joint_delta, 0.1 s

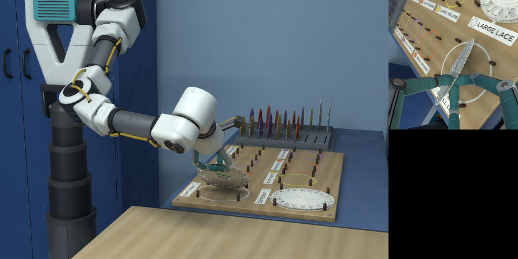R joints -53 -3 104 74 -81 107 -107, -202 -549 886, 75 -1 -66, -66 0 -75, 0, tips 0 -6 199, 4 4 199, -4 4 199. Torso joints 385. Base. Camera -1578 -878 1300, 94 27 -22, 28 -96 0

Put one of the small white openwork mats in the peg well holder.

R525503477459464474453513t500516494i483488491m517489492 T501 B500500500
